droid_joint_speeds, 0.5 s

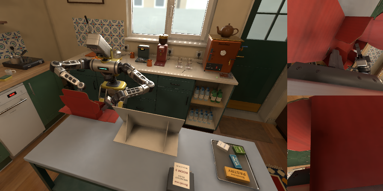R joints 104 26 -119 114 -138 69 -74, 516 -80 57, 72 -1 -69, 1 100 0, 2. L joints 53 61 -59 110 -77 53 -126, 447 141 60, 20 -73 -66, 25 -61 75, 0. Torso joints 339. Base. Camera 1271 668 800, -82 -18 -54, -23 97 3

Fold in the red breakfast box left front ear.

[0.00, 0.00, 0.00, 0.00, 0.00, 0.00, 0.00, 1.00, -0.01, -0.01, -0.03, 0.12, -0.12, -0.05, 0.16, 1.00, 0.000, 0.000, 0.000, 0.000]
